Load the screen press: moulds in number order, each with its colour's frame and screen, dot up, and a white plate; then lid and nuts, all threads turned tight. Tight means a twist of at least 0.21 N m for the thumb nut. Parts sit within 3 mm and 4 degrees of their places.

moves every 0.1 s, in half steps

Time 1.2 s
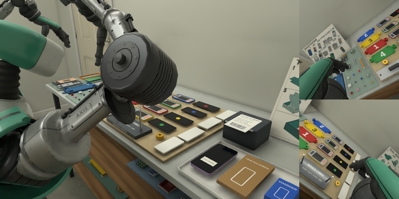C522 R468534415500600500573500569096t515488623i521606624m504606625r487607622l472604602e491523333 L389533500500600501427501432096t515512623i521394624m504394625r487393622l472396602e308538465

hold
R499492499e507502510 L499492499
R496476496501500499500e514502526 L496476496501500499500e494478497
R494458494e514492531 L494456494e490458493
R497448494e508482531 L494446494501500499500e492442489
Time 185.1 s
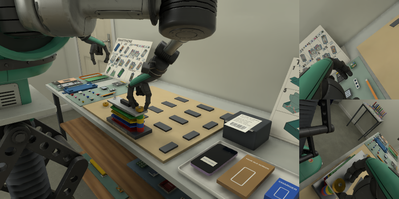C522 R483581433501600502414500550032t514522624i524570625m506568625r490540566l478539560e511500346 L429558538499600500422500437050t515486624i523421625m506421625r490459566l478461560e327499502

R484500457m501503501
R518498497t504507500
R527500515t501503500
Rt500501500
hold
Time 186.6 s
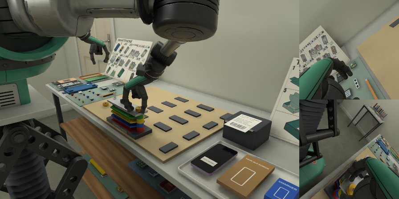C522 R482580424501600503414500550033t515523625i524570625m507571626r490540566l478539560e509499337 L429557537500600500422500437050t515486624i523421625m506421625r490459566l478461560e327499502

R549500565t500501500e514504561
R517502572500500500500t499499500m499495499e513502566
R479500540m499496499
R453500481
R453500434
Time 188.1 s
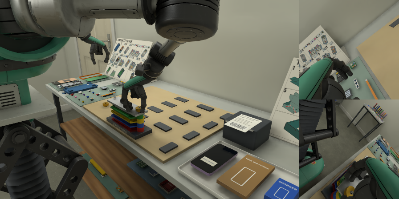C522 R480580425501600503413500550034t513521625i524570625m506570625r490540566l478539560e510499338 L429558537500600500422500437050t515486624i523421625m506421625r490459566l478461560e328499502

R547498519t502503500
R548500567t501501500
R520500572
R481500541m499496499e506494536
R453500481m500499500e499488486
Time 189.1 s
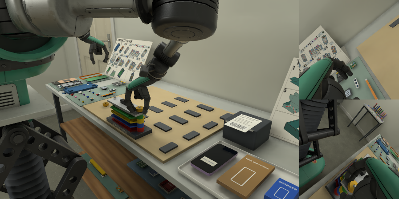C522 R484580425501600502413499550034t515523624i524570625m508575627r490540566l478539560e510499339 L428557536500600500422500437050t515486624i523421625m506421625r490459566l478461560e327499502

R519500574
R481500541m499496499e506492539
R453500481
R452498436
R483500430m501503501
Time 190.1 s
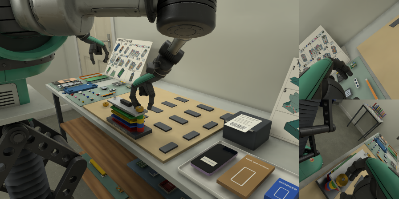C522 R487580433501600502413500550033t515524624i524572626m507571626r490540566l478539560e511499347 L429558537500600500422500437050t515486624i523421625m506421625r490459566l478461560e327499502

R453500481e499494483
R452498436e491494445
R483500430m501503501e488498437
R519500456t507506500e491500461
R548500517
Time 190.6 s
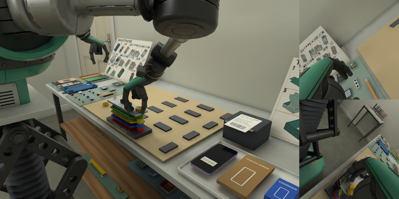C522 R482580424501600503414500550033t515523624i524570625m506570625r490540566l478539560e509498337 L429557537500600500422500437050t515486624i523421625m506421625r490459566l478461560e327499502

R552500565t501501500
R539498562
R521500528t499500500m499495499
Ri499495499m500499500
hold
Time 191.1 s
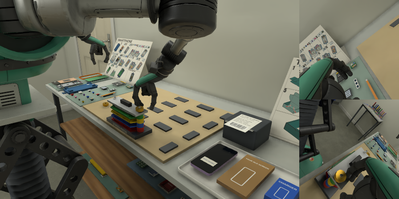C522 R489581433501600502413500550032t515524624i524571625m506570625r490540566l478539560e511499346 L429558537500600500422500437050t515486624i523421625m506421625r490459566l478461560e327499502

Ri500499500
hold
R492500501
R477500499
R471498491
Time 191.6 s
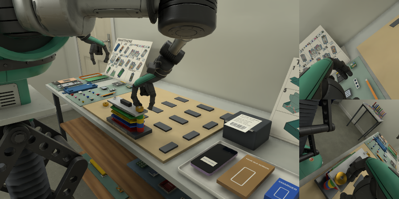C522 R487581433501600502414500550032t515523624i524570625m507570625r490540566l478539560e511499346 L429558537500600500422500437050t515486624i523421625m506421625r490459566l478461560e327499502

R477498478
R485500477
R492500488
hold
hold
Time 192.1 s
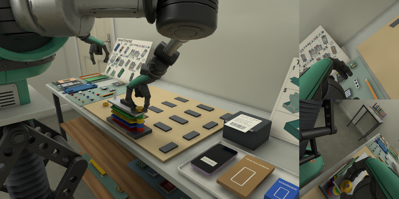C522 R483581429501600502414500550032t515523624i524570625m507570625r490540566l478539560e510499342 L429558537500600500422500437050t515486624i523421625m506421625r490459566l478461560e327499502

R499480510t500497500i500503500m500503500e501488508
R496462526t500493500i500507500m500507500e503478521
R492456553
R487466581i500504500
R483472598
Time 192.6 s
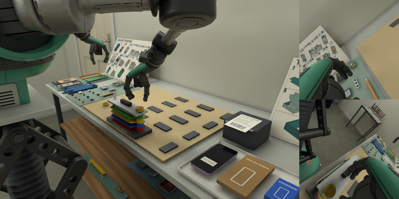C522 R482573440501600502413500550045t515517624i524577625m507577625r490540566l478539560e512496352 L429558537500600500422500437050t515486624i523421625m506421625r490459566l478461560e327499502

R479482600e497492597
R467494595
R455508590
R443526580
R438536573e474520583
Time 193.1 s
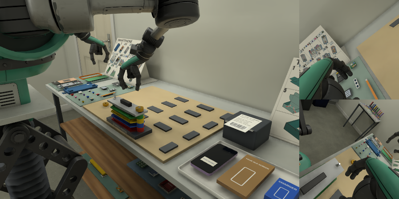C522 R472573465501600501413500550045t515517624i524577625m507577625r490540566l478539560e509498377 L429558537500600500422500437050t515486624i523421625m506421625r490459566l478461560e327499502

R433542569e467520585
R433546567e461526583
R433546567
R433546567
R432546565
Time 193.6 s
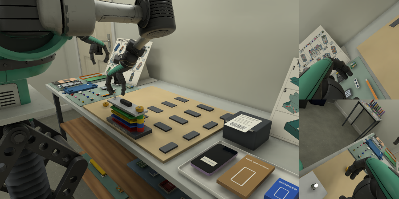C522 R454585483501600502413500550045t515517624i524577625m507577625r490540566l478539560e498505398 L429558537500600500422500437050t515486624i523421625m506421625r490459566l478461560e327499502

R433546564500502500500e436538566
R436546564e430544561
R441546560e427560546
R455542543e437560531
R474534525e455546517
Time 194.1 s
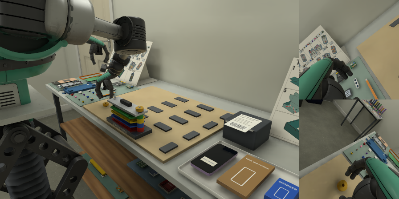C522 R438596499501600501414500550045t515517624i524577625m507577625r490540566l478539560e480519413 L429558537500600500422500437050t515486624i523421625m506421625r490459566l478461560e327499502

R488522511
hold
hold
hold
hold
hold
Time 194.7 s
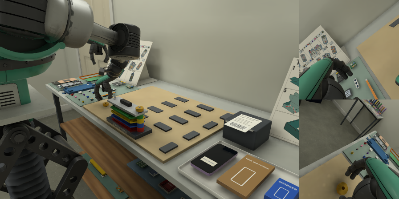C522 R437599501501600502414500550045t515517624i524577625m507577625r490540566l478539560e477522414 L429558537500600500422500437050t515486624i523421625m506421625r490459566l478461560e327499502

R503510500t500506500i500495500m500495500
R504522501
R503528500t500506500i500495500m500495500e483528499
R502524501t500504500i500495500m500495500e483526499
R500514500t500504500i500495500m500495500
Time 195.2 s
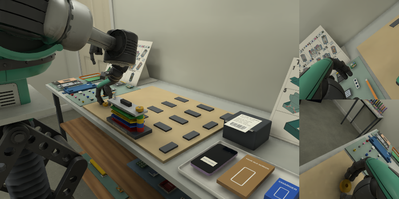C522 R437604501501600502414500550032t515523624i524571625m507571625r490540566l478539560e473526414 L429558537500600500422500437050t515486624i523421625m506421625r490459566l478461560e327499502

Rt500504500i500495500m500495500
R501500498t500504500i500495500m500495500
Rt500501500i500495500m500495500
Rt500501500i500499500m500499500
Rt501506499i499498499m500499499l500500499
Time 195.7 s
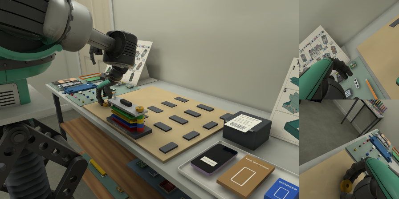C522 R437604501501600502414500550025t515525625i524565626m507565626r490540566l478539560e473527414 L429558537500600500422500437050t515486624i523421625m506421625r490459566l478461560e327499502

R500500500t501512497i499497498m500497498r500500497l501500497
Rt501513496i499495498m499495498
Rt501511497i499494499r500500497l501501497
Rm500494498r500500497l501500498
R501496498i499493499r500500497l500500498
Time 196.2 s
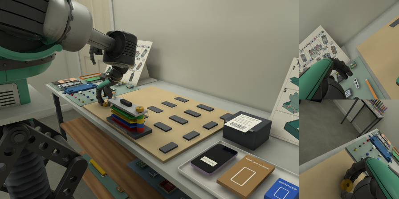C522 R437604501502600502414500550022t515528624i524565626m506565625r490540562l479540556e473527414 L429558537500600500422500437050t515486624i523421625m506421625r490459566l478461560e327499502

R506480490r500500497l500500498
R514458475e549496473
R523440454r500501497l500501498e571496450
R533432436
R538426430
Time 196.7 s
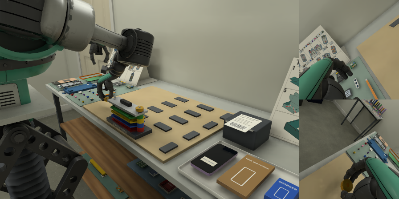C522 R442593492502600503414500550022t515528624i524565626m507565625r490541558l479541553e487524404 L429558537500600500422500437050t515486624i523421625m506421625r490459566l478461560e327499502

R538426427r499501499l500501498
R536426426498500499500
R535428425
R537438422t500511497r500502499e549462426
R537454422e541468424
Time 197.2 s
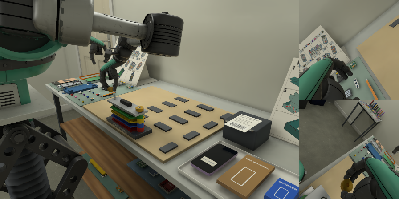C522 R451575472502600503414500551022t515528624i524565626m507565625r490542556l478542551e504514384 L429558537500600500422500437050t515486624i523421625m506421625r490459566l478461560e327499502

R530486436
R519512459
R510518479
hold
hold
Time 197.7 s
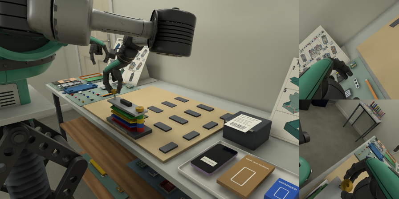C522 R456575462502600502414500551022t515528624i524565626m507565625r490543556l478542551e508513374 L429558537500600500422500437050t515486624i523421625m506421625r490459566l478461560e327499502

hold
R500500500
R499504502
R496508502499498502500
R496510502
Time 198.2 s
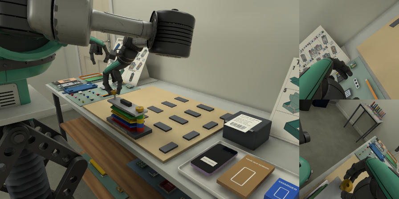C522 R456576462501600501413500550022t515528624i524565626m507565625r490543556l478542551e507514375 L429558537500600500422500437050t515486624i523421625m506421625r490459566l478461560e327499502

R497510500
R500510500
R500512500
R500512500
R500512500
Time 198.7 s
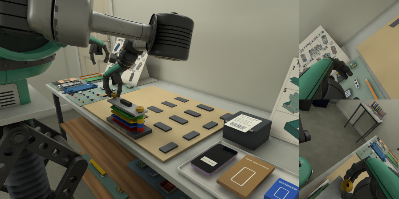C522 R456579463501600501413500550022t515527624i524565626m507565625r490543556l478542551e507516375 L429558537500600500422500437050t515486624i523421625m506421625r490459566l478461560e327499502

R498510499
R497510500
R500498500
hold
hold
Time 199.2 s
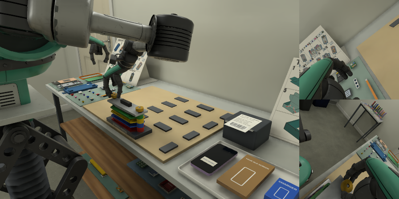C522 R456580463501600501413500550022t514527624i524564626m507565625r490543556l478542551e507516375 L429558537500600500422500437050t515486624i523421625m506421625r490459566l478461560e327499502

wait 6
Rt501507499i500497499m500498499
Rt500501500i500499500m500499500
Rt500499500i500501500m500501500
Rt500499500i500502500m500502500
Rt500498500i500502500m500502500
Rt500498500i500503500m500503500
Rt500497500
Rt500499500i500504500m500502500r500499502l500499501
Rr500499504l501498505
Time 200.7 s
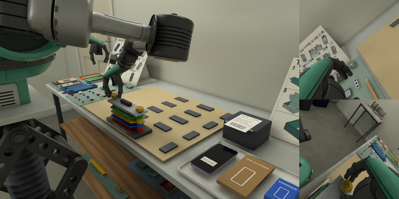C522 R456580463501600501413500550031t514523624i524569626m507569625r490543556l478541551e507516375 L429558537500600500422500437050t515486624i523421625m506421625r490459566l478461560e327499502

Rt501501500m500501500r500497505l500499504
R499500510r500498506l500499503
R498500533502500501500r500500504l500500502
R488500524r500501503
R469500474i500499500r500500502l501500502
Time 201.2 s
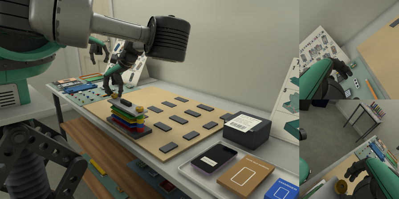C522 R455580467500600502413500550035t514521625i524571626m507570625r490541564l478540556e505517379 L429558537500600500422500437050t515486624i523421625m506421625r490459566l478461560e327499502

R472500440
R500500438500500500500t506507500l500500502
R532498477t505508499e509492474
R551498538t501502500r500500501e495496522
R536500572t500499500e485502552
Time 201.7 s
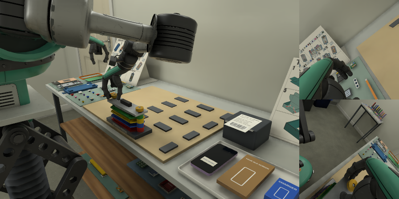C522 R457580460501600502413499549033t516525624i524570626m508575626r490540565l478540559e507516373 L428557536500600500422500437050t515486624i523421625m506421625r490459566l478461560e327499502

R501502561l501499501
R466502516t499499500i499496499
R448498459i499499499
R466498432
R499500436t507504500i500501500
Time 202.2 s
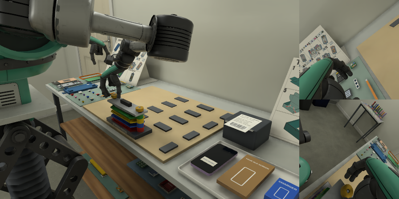C522 R452580461501600502413500550037t511518625i523570625m507570625r490540566l479539560e507516375 L429558537500600500422500437050t515486624i523421625m506421625r490459566l478461560e328499502

R532498480t505507499e509492474
R552498541t501502500e496496523
R536500572
R501502561
R464502514i499496500
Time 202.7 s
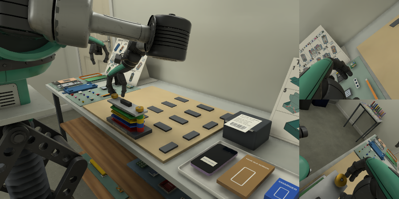C522 R458580468501600502413500550032t515524624i524571625m507570625r490540566l479539560e506517379 L429558537500600500422500437050t515486624i523421625m506421625r490459566l478461560e327499502

R448498459i500499500
R466498432
R499500436e517490449
R532498480t505507499
R552498541t501502500
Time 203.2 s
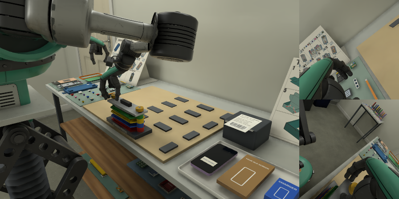C522 R455580457501600502413500550032t515523624i524570625m507571625r490540566l479539560e508515371 L429557537500600500422500437050t515486624i523421625m506421625r490459566l478461560e327499502

R536500572
R499502560t499499500
R464502514i499496499
R448500459i500499500e507490482
R466498432
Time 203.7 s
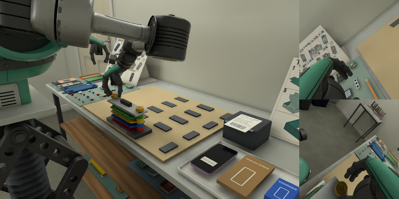C522 R454580465501600502413500550036t508519624i524570625m507570625r490540566l479539560e506516378 L429558538499600500422500437050t515486624i523421625m506421625r490459566l478461560e327499502

R499498436t507504500
R532500480t506507500
R552500541t502502500
R537500571t500501500
R501500561t499500500
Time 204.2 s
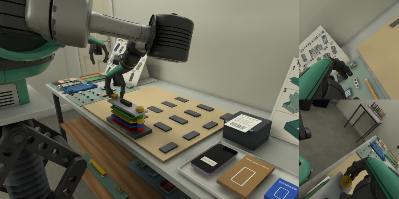C522 R459580465501600502413499550034t516524624i525574626m507572625r490540566l479539560e506516376 L428557537500600500422500437050t515486624i523421625m506421625r490459566l478461560e327499502

R466500516i499496499e494494526
R448500459i499499500e509488484
R466500432
R499500436t507504500
R532498480t506507500
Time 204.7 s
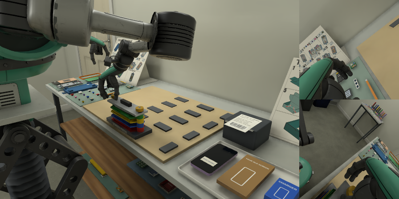C522 R453580458501600502413500550033t514522625i523570626m507570625r490540566l479539560e508515372 L429557537500600500422500437050t515486624i523421625m506421625r490459566l478461560e328499502

R552498541t501502500
R536500572
R499502560t499499500
R466502516e494494526
R448500459e509488484
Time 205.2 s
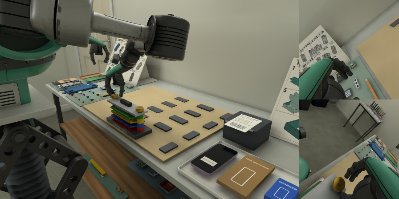C522 R456580468501600501413500550032t515524625i523570626m507570625r490540566l479539560e505516380 L429558538499600500422500437050t515486624i523421625m506421625r490459566l478461560e327499502

R466498432
R499498436t507504500
R522498461t505507499
R520500486t501502500
hold
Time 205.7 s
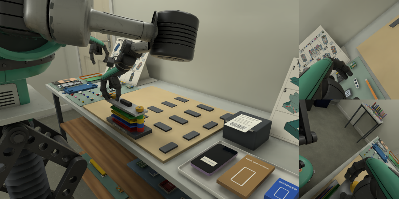C522 R455580456501600502413500550031t515524624i523570626m507570625r490540566l479539560e508515369 L429557537500600500422500437050t515486624i523421625m506421625r490459566l478461560e327499502

hold
R500500500
hold
Rm499500500
R501500498
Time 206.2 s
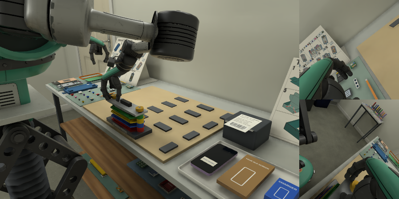C522 R455580456501600502413500550032t515524625i523570626m506571625r490540566l479539560e508515370 L429558537500600500422500437050t515486624i523421625m506421625r490459566l478461560e327499502

hold
hold
R523500538
R539500575m500499500
R517500572e484502560
R478500539m500496499e489496541
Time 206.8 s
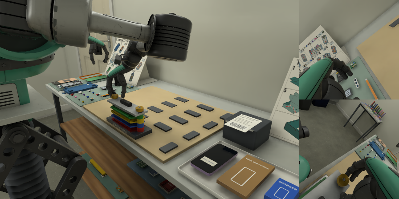C522 R459580466501600502413500550033t515524625i524572626m506571625r490540566l479539560e506516378 L429558537500600500422500437050t515486624i523421625m506421625r490459566l478461560e327499502

R453500481m500499500e502494501
R455498438e514492462
R486500430e517492449
R519498456t507507499
R548500517
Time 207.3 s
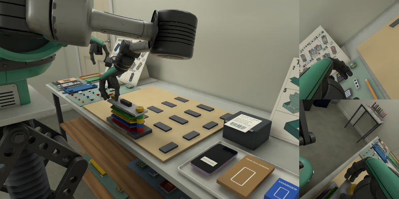C522 R454580457501600502413500550032t515523625i523570626m506570625r490540566l479539560e508514371 L429557537500600500422500437050t515486624i523421625m506421625r490459566l478461560e327499502

R548500567t500501500
R517500570t499499500
R478500539m500497499
R453500481e502492501
R454500437
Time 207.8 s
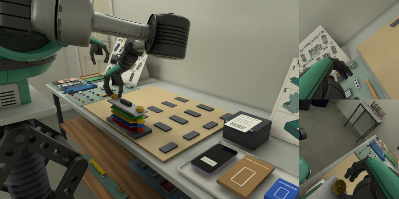C522 R454581466501600502413500550034t512522624i523570626m506570625r490540566l479539560e506515379 L429558538499600500422500437050t515486624i523421625m506421625r490459566l478461560e327499502

R486500430
R521498457t507507500
R548500517t502503500
R548502567
R517500572e483502557
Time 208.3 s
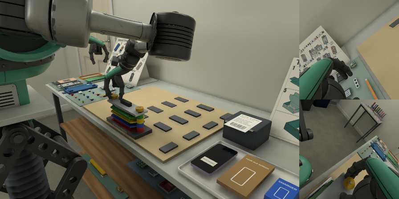C522 R458581463501600502413499549035t516524624i524574626m507573626r490540566l479539560e507516375 L428557537500600500422500437050t515486624i523421625m506421625r490459566l478461560e327499502

R478500539e488494539
R453500481e501494498
R454498437e513492463
R486500430e517492449
R521498457t507507500
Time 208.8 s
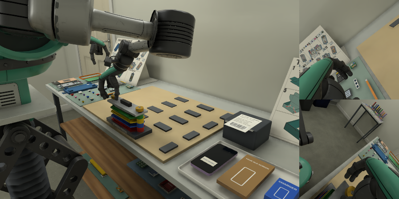C522 R452581458501600502413500550034t514521625i523570626m506570625r490540566l479539560e508514373 L429558537500600500422500437050t515486624i523421625m506421625r490459566l478461560e328499502

R547500519t502502500
R547500566
R517500570t499500500
R479500540
R453500481e502492501
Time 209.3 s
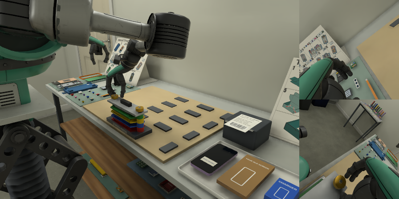C522 R457581468501600501413500550032t515524624i523570626m506570625r490540566l479539560e505516380 L429558537500600500422500437050t515486624i523421625m506421625r490459566l478461560e327499502

R454500437e514486468
R486500430
R521500457t507507500
R548500517
R547500566t501501500
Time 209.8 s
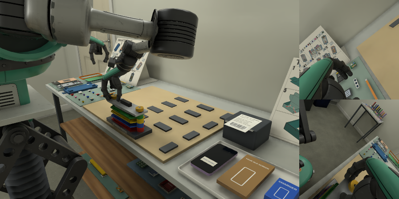C522 R456581458501600502413499549034t516524625i523570626m507574626r490540566l479539560e508514372 L429557536500600500422500437050t515486624i523421625m506421625r490459566l478461560e327499502

R517500570
R479500540
R453500481t499499500e502490501
R454500437e516484466
R486500433
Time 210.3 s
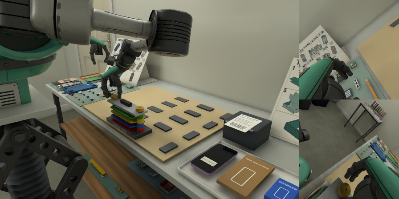C522 R453581462501600502413500550038t509517625i523570626m506570625r490540566l479539560e507513376 L429558537500600500422500437050t515486624i523421625m506421625r490459566l478461560e328499502

R521500457t507507499
R548500517t504504499
R547500566t501501500
R517500570
R479500540
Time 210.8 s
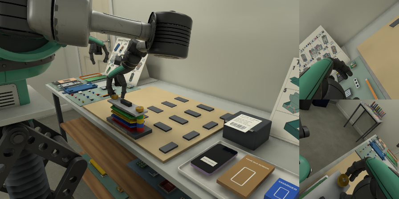C522 R459581466501600502413500550033t516523624i524572626m506571625r490540566l479539560e506515378 L429558537500600500422500437050t515486624i523421625m506421625r490459566l478461560e327499502

R452500483t499500500e500490503
R454500443e513484469
R486500457
R516498493t510507500
R524498512t506506500
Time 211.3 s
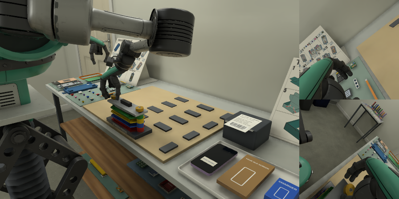C522 R454581461501600502413500550033t514522624i523570626m506570625r490540566l479539560e507514376 L429557537500600500422500437050t515486624i523421625m506421625r490459566l478461560e327499502

R511500509t501502500
Rt499500500
hold
R498500499500492500500t499498500i500502500m500502500
R498500499500454500500
